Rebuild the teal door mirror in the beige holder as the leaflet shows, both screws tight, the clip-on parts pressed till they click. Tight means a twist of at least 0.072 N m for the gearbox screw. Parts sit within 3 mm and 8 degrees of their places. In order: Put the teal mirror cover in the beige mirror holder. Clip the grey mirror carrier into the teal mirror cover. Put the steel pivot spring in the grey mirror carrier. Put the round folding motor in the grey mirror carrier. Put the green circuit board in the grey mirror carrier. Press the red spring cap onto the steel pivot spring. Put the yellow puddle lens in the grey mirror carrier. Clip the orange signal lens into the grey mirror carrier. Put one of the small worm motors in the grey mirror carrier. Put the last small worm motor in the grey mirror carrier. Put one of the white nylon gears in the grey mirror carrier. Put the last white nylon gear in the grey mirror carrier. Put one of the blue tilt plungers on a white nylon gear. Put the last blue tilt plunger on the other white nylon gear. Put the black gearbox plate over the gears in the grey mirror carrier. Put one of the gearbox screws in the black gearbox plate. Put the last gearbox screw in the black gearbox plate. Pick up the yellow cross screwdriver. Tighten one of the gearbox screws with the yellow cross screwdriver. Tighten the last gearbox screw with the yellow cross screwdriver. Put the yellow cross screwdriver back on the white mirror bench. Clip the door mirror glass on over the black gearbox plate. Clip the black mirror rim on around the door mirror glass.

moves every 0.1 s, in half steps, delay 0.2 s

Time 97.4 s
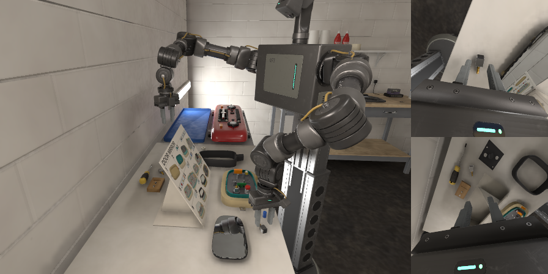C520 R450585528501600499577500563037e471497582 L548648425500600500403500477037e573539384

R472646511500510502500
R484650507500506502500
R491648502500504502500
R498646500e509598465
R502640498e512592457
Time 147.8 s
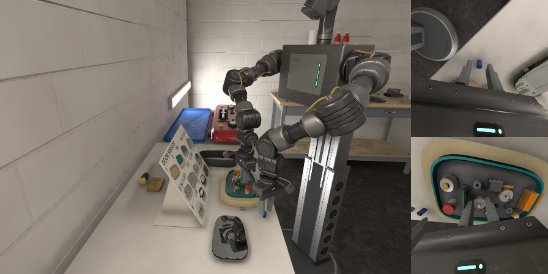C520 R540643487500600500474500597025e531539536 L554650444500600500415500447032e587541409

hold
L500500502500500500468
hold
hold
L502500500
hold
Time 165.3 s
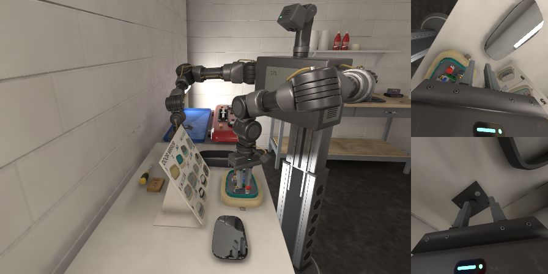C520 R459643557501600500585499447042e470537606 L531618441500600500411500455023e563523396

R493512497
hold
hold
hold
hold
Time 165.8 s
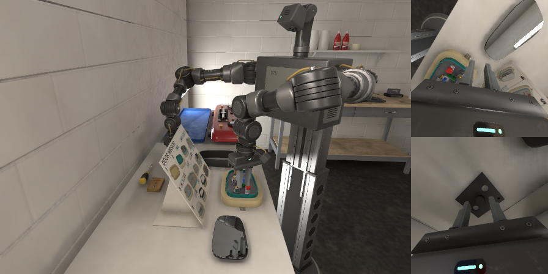C520 R454648557500600500580500441042e469540603 L531618441500600500410500455023e563523396

R500508498
R499518496
R499524496
R498524498
R500518500
hold
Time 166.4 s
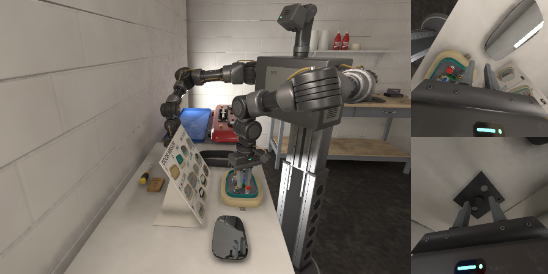C520 R454651556500600500581500441042e468542601 L531618441500600500411500455023e563523396

R502502500
R502500500
R502500500502500500460
R500500500502500500460
R500500500500500500460
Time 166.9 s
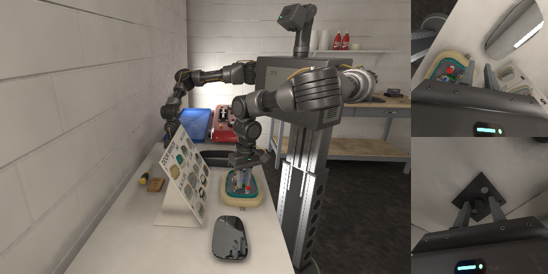C520 R454653556500600500581500441042e468544601 L531618441500600500410500455023e563523396

R500500500500500500473
hold
hold
R500500500
hold
hold
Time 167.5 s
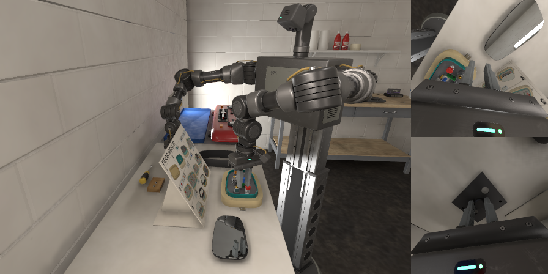C520 R454653556500600500581500441022e468544600 L531618441500600500411500455023e563523396

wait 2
R500476500
R500446500e501464516
R500404500e503440527
R502380500500500498500e505430529 Le500502500
R500360498e508424532
R500354500e511424527
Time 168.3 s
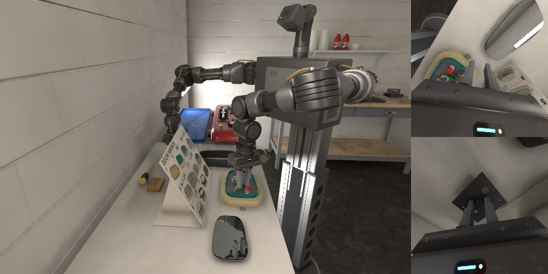C520 R454641556499600500581500441022e469538603 L531618441500600500410500455023e563524396

R500354500e514424525
R500354500e515418517
R503356496500494500500e519402508
R510360492500484500500e521394496
R530370479502454498500e521398488
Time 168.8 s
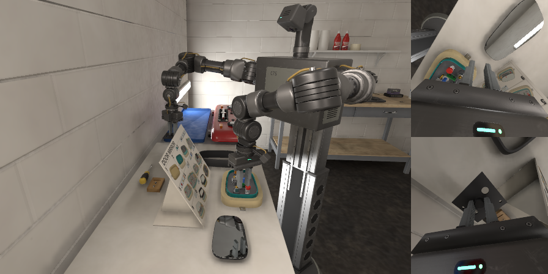C520 R453607556500600500581500441022e472520610 L531618441500600500411500455023e563524396

R549386466502424498500e518414479
R563410455502400500500e516422470
R569438448500390500500e515428462
R573466446500384498500e508444455
R573488446500382498500e501462451
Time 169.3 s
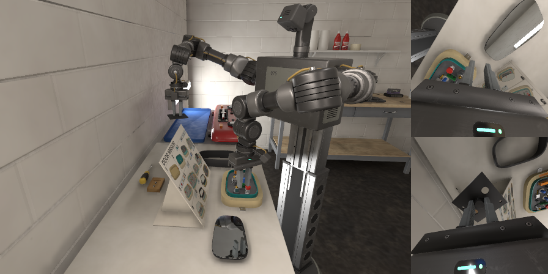C520 R463580549499600500599501490022e476498608 L531618441500600500411500455023e563524396

R573512446500382498500
R571532446500382498500
R573550446500384498500
R573556446498384500500
R573558446498384500500
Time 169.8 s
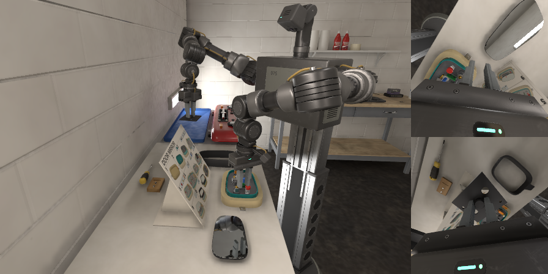C520 R480581536500600501564499577022e476490595 L531618441500600500410500455023e563524396

R573558446498384500500
R573560446500382500500
R571560446500384500500e489536384
R571560446500384500500e496540379
R573558446498384498500e504546383
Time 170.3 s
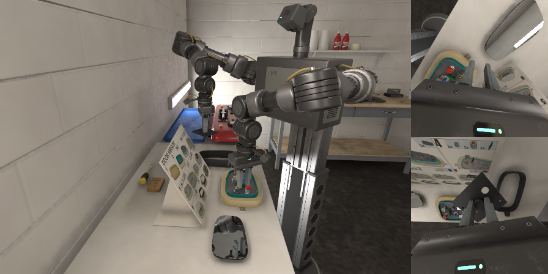C520 R498595524500600501473499596022e470496572 L531618441500600500410500455023e563524396

R575558447498382498500e510554382
R573558448498384500500e518558383
R573560448498382500500e526562385
R571558448500386500500e533562390
R571558446500386500500e540562396
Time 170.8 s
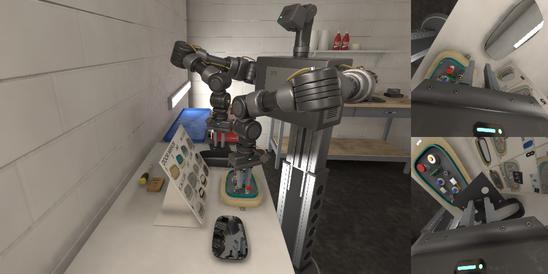C520 R515610511500600500405500531022e471508543 L531618441500600500410500455023e563524396

R573558446498384500500e549562399
R571562448498386500500
R568562454498392500500
R551558465500416500500
R535550476500444500500
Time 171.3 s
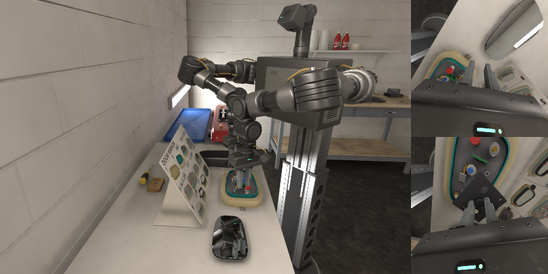C520 R532624498500600500419500441022e481523517 L531618441500600500410500455023e563524396

R514530488498474500500
R505514497498490500500
hold
hold
hold
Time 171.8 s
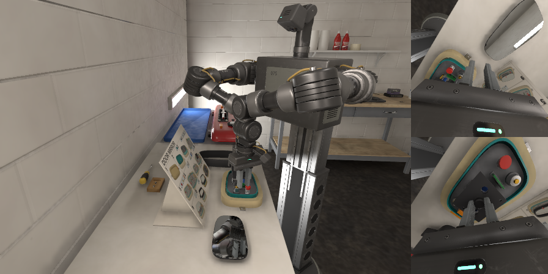C520 R538633494500600500444500417022e487533509 L531618441500600500410500455023e563524396

R500500500500502500500
R500504500500508500500
R498508500500508500500
R498510500500506500500
R500512500
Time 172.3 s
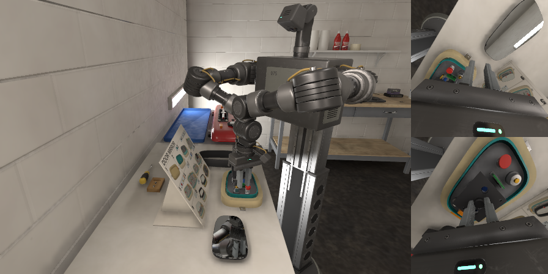C520 R538633494500600500441500419022e487533509 L531618441500600500410500455023e563524396

R502514500
R502514500
R500512500
R500512502
R500510502
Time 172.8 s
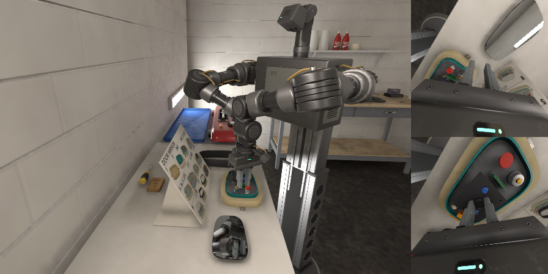C520 R538637494500600500440500420022e487536509 L531618441500600500411500455023e563524396

hold
R500502500
hold
hold
R500502500500500500510
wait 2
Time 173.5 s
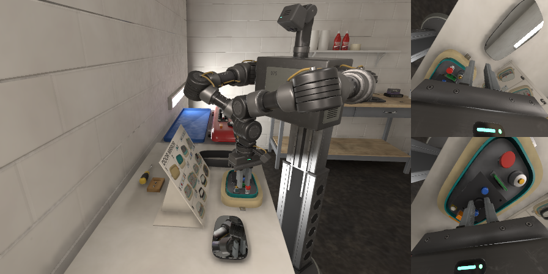C520 R538638494500600500440500420022e487538509 L531618441500600500410500455023e563524396

hold
R500492500
R498472500
R494442499500502500500
R484408499500506500500e490406512
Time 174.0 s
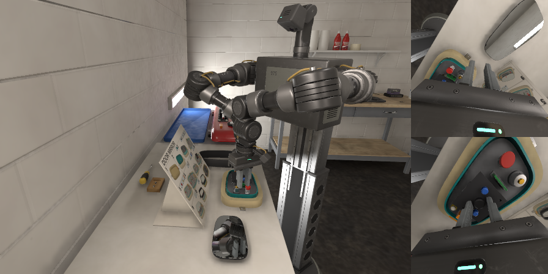C520 R538637494500600500440500420032e487538509 L531618441500600500410500455023e563524396

R470386498500514500500
R449378499500522500500
R427384499500530500500
R407396499500538498500
R394410499502544498494
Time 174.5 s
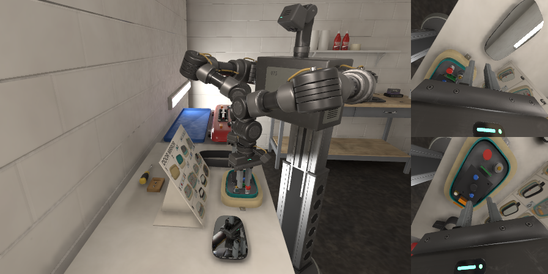C520 R531614493500600499432499427032e484517515 L531618441500600500411500455023e563524396

R383422496502548500500
R377432495502550500500
R375440495500552500500e481462582
R371444496500552500500
R368448498500552502500
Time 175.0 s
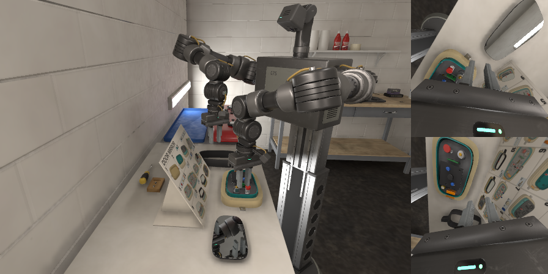C520 R504594493501600500410501457026e475500538 L531618441500600500410500455023e563524396

R368450498500554502500
R369456496500556500500e502482523
R367462496500556500500e510476502
R363474495502556502500e511486486
R365490493502554502500e505508471
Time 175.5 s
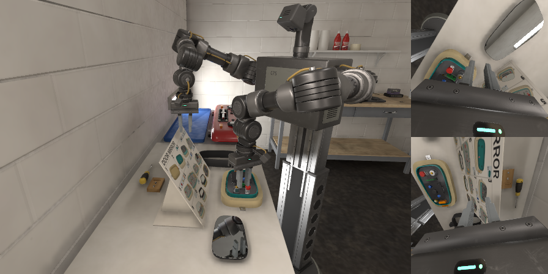C520 R472582492501600500400501501026e473495551 L531618441500600500411500455023e563524396

R379526496500550502500e495538462
R395562497500542502500
R421600498500532502500
R447622498502520502500
R470638498502512502500
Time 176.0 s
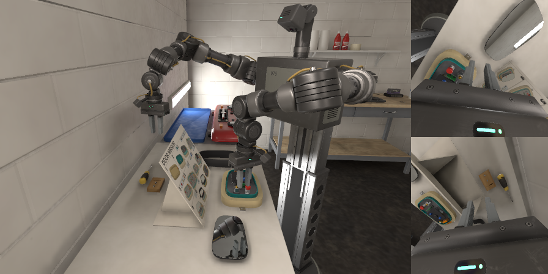C520 R443587491501600500409501541026e473499544 L531618441500600500410500455023e563524396

R486642499500506502500
R496644497
R500644498
R502640498500500502500
R504630499
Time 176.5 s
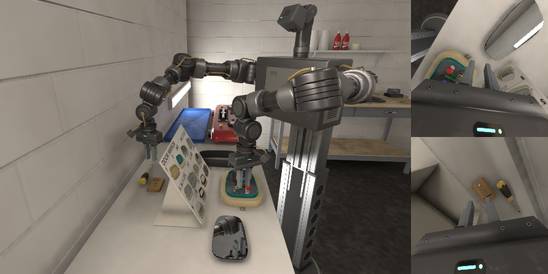C520 R437619491501600500412501548026e470521538 L531618441500600500410500455023e563524396

R507604497
R505570497
R502534498
hold
R502502500
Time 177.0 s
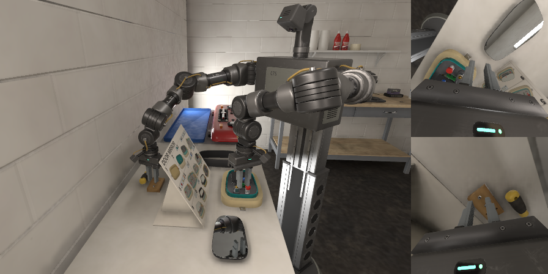C520 R437643491500600500413500548026e473541532 L531618441500600500410500455023e563524396

hold
hold
R500506500e502514500
R502516500e504524499
R502526500e509532494
R502532500e510534490
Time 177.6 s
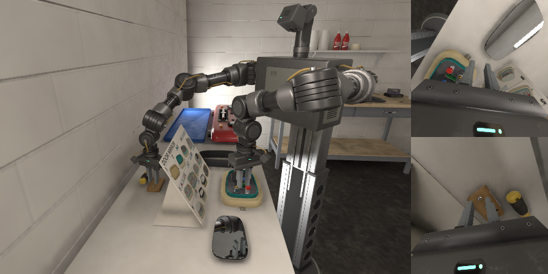C520 R437644491500600500412500548026e473543532 L531618441500600500410500455023e563524396

R500524500
R500514500
R498502498
hold
hold
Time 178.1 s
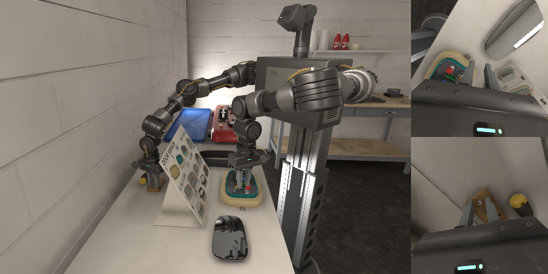C520 R438650491500600500412500548026e475549531 L531618441500600500410500455023e563524396

R502500500500500500474
hold
R500500500
hold
hold
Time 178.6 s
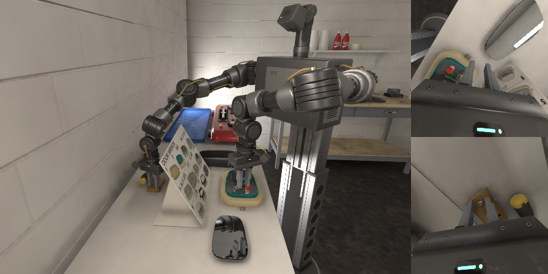C520 R438650491500600500412500548018e475549531 L531618441500600500410500455023e563524396

hold
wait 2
R500476500
R500448500
R500406500
R502382502
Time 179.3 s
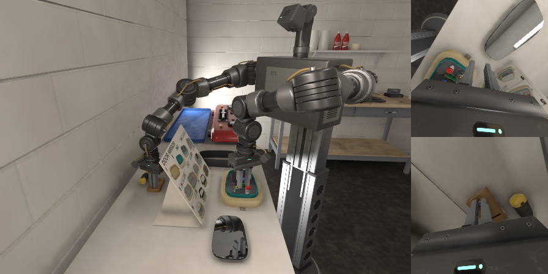C520 R438647491500600500412500548008e475549531 L531618441500600500411500455023e563524396

R500362500
R504358501
R512356500500496498500
R522358500500492498500
R537362499500488498500e508396524
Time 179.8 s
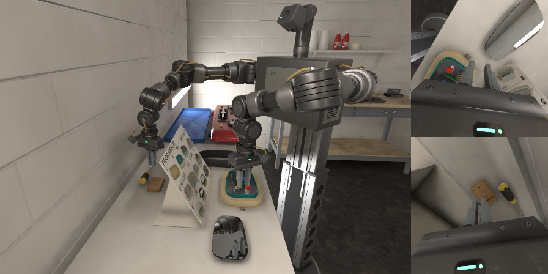C520 R438618491499600500412500548008e470529538 L531618441500600500410500455023e563524396

R554368496502482498500e516392521
R572378497502476500500e523390520
R588394496500470500500e527396521
R607428495500462498500
R621468494500458498500
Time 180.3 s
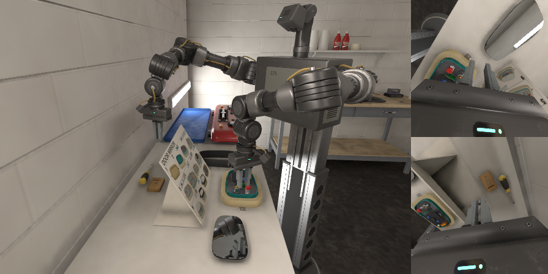C520 R449587490499600500406499535008e471504545 L531618441500600500411500455023e563524396

R625518495502456498500
R625552495500456498500
R623574492501456496500
R620578492500458498500
R619578494500458498500
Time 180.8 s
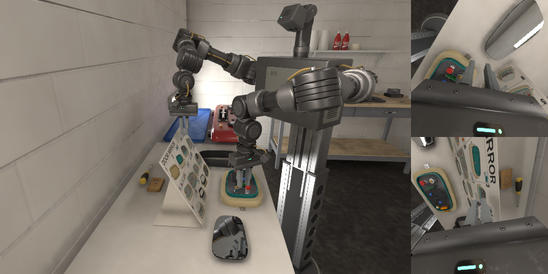C520 R477587489499600500400499501008e474495547 L531618441500600500411500455023e563524396

R623580494500458500500
R621578494500458500500
R619578494500458498500
R615582495500460498500
R609590496500462498500
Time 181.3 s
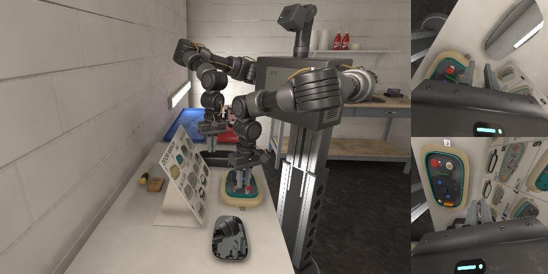C520 R506606487499600500406499467008e475506533 L531618441500600500410500455023e563524396

R590600496500468500500
R570606497498476500500
R541592499498486500500
R518568499
R504538501
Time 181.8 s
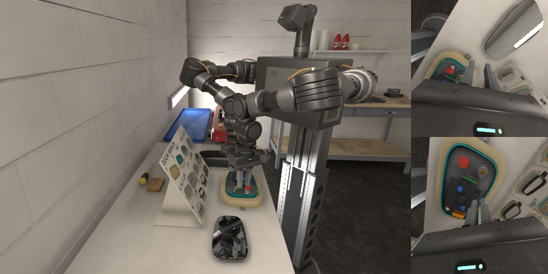C520 R528629486500600501418500443008e483525514 L531618441500600500410500455023e563524396

hold
hold
hold
hold
R500500500
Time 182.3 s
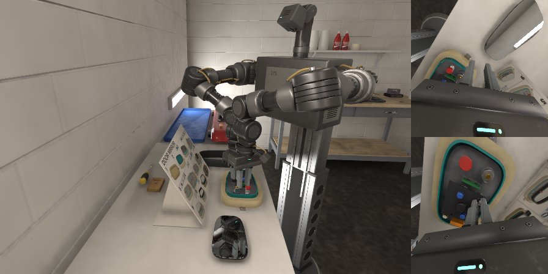C520 R529636486500600500418500442008e485533512 L531618441500600500410500455023e563524396

R502504498
R502506498
R502506498
R502506498
R502508500
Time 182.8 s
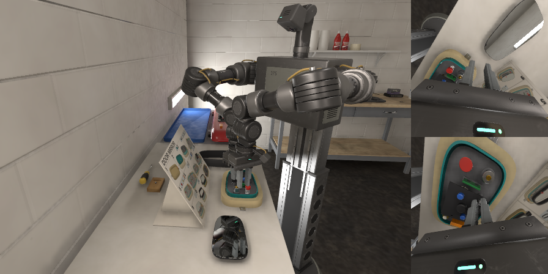C520 R529636486500600500418500442008e485534512 L531618441500600500411500455023e563524396

R500510500
R500508498
R500506498
hold
hold
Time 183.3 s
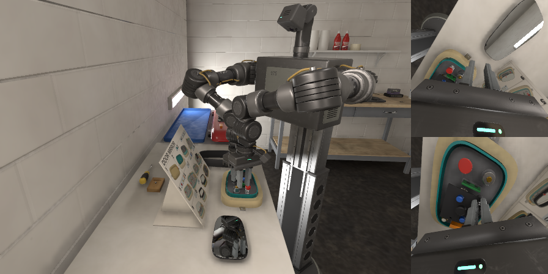C520 R530638486500600500418500442008e485536512 L531618441500600500411500455023e563524396

R500500500 B500500500
hold
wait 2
R500500500500500500510
R500500500500500500509
hold
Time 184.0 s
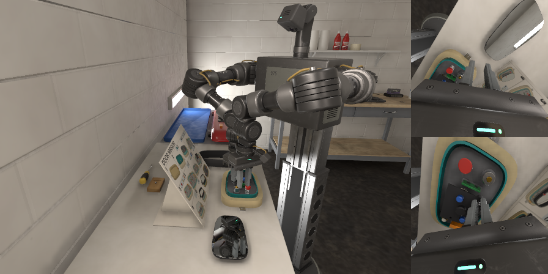C520 R530638486500600500418500442008e485536512 L531618441500600500410500455023e563524396

hold
R500490500
R500470500
R494440499500502500500
R484408501500508500500
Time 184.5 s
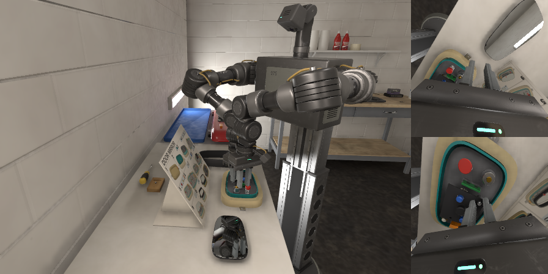C520 R530638486500600500418500442017e485535512 L531618441500600500411500455023e563524396

R469384504500518500500
R448378509500530500500
R428384513502540500500
R408394513502550500500e468412586
R395406515500556500509e471424592
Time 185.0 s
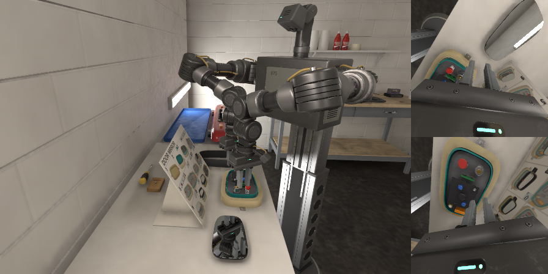C520 R524616486500600499413500451017e481518518 L531618441500600500410500455023e563524396

R387420516500562500500
R381430518500566500500
R374436519500570500500
R372442519500570500500e491464568
R370448519502570500500e503458551
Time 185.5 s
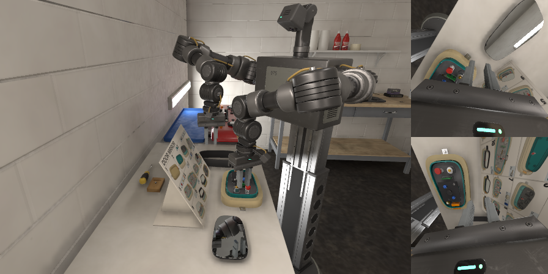C520 R499594490500600500400500496026e474501540 L531618441500600500410500455023e563524396

R369454516502572500500e503470537
R366466518500574500500e497490526
R366486518500574502500
R370518519500570502500
R385554517502562502500
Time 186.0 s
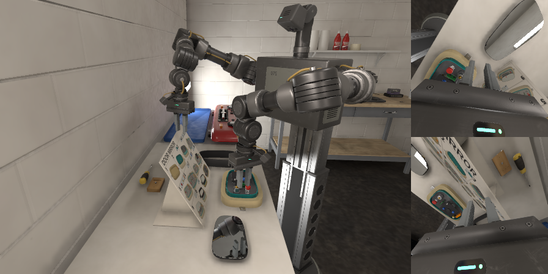C520 R468582494501600500416501554026e473494553 L531618441500600500410500455023e563524396

R408592513502550500500
R431618508500538502500
R454636506500526502500
R471640503500516502500
R485644503500508502500
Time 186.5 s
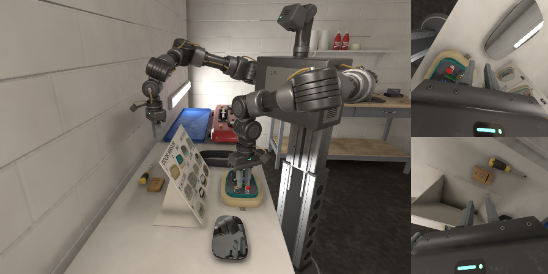C520 R442596498501600500450500587026e469507550 L531618441500600500410500455023e563524396

R494644501500504502500
R500642498
R503628496
R505600497
R504566499
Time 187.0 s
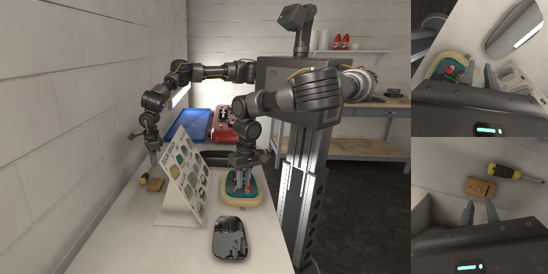C520 R438629499501600500458500591026e467531544 L531618441500600500410500455023e563524396

R504534501
hold
hold
hold
R500508498
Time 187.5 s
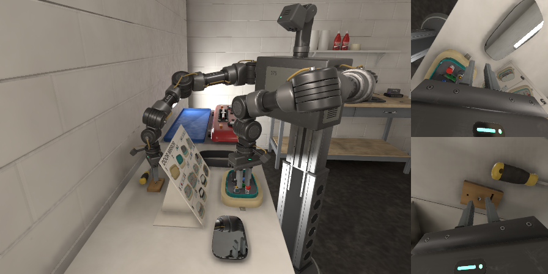C520 R438644498500600500458500591026e469541541 L531618441500600500410500455023e563524396

R498518498500498500500
R498528500
R498530500
R500522500
R500510500
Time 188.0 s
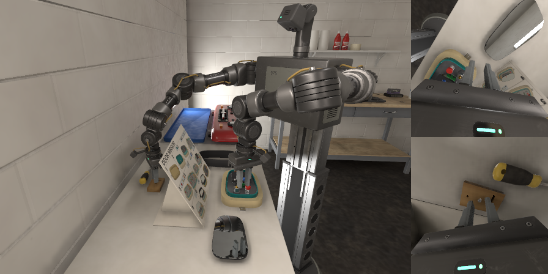C520 R438647498500600500457500590026e470544540 L531618441500600500411500455023e563524396

R500502500
R502500500500500500474
R502500500
R500500500
hold
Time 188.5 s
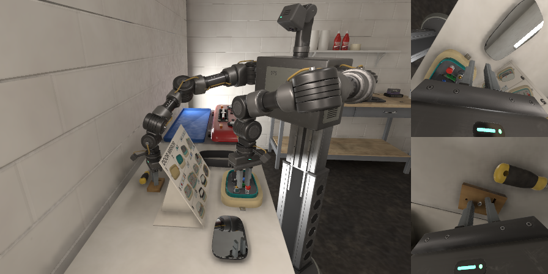C520 R438650498500600500457500590026e471546539 L531618441500600500410500455023e563524396

hold
hold
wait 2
R502476500
R502446500
R500402500
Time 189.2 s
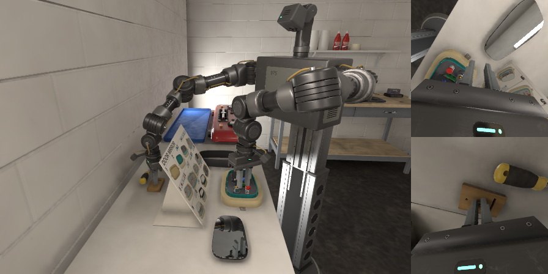C520 R438649498500600500457500590008e471546539 L531618441500600500410500455023e563524396

R500376500
R500356500
R504352501500498500500
R514354501502492498500
R526354501502484498500e508396522
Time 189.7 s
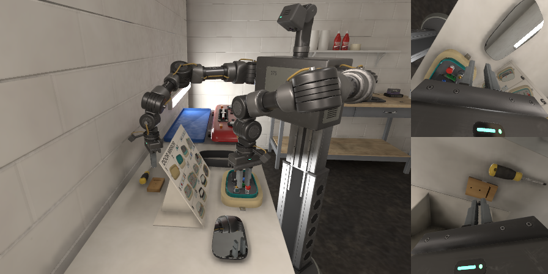C520 R438624498500600499457500590008e467530545 L531618441500600500410500455023e563524396

R546360503502472498500e513396527
R564366504500460500500e516398534
R585380504500448498500e520406536
R599398506500438498500e529402530
R617442505500428498500e526422523
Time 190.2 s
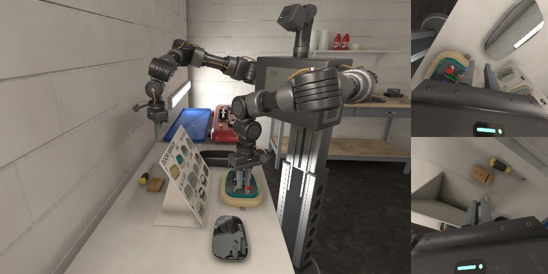C520 R447591498499600500439500579008e469506553 L531618441500600500410500455023e563524396

R631488506502420498500
R633536506502418498500
R627564505500420498500e491530484
R625584507500422498500
R621586506500424498500
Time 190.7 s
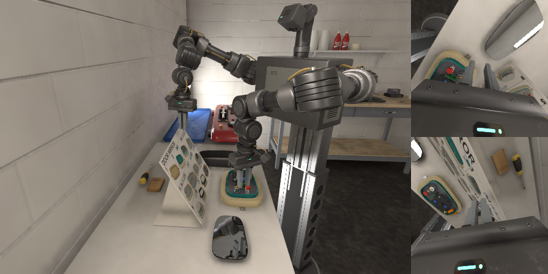C520 R476584500499600500405499530008e473491557 L531618441500600500411500455023e563524396

R621586506500424498500
R623584505500424498500
R625584505500424498500
R621584504500426498500e523564397
R623586507500424498500
